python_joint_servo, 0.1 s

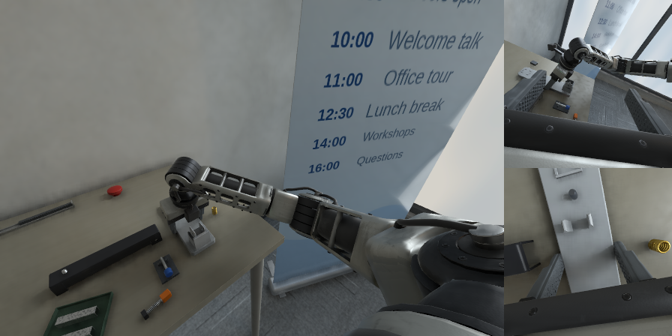R joints 51 27 -49 88 -138 92 40, 550 -161 771, 31 1 -95, 3 -100 0, 70. L joints 36 39 -8 111 -67 75 -28, 426 119 1042, 11 -98 -19, -98 -14 17, 110. Torso joints 311. Base. Camera 112 -56 1207, 67 -53 -52, -62 -78 0
right.servo_j([0.891, 0.469, -0.862, 1.534, -2.411, 1.605, 0.692])
right.gripper.move(0.070)
left.servo_j([0.635, 0.672, -0.146, 1.930, -1.175, 1.312, -0.489])
left.gripper.move(0.110)
torso.move(0.311)
base.move(0.000, 0.000, 0.000)

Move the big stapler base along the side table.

right.servo_j([0.892, 0.468, -0.861, 1.528, -2.411, 1.603, 0.689])
right.gripper.move(0.084)
left.servo_j([0.633, 0.672, -0.146, 1.929, -1.175, 1.312, -0.491])
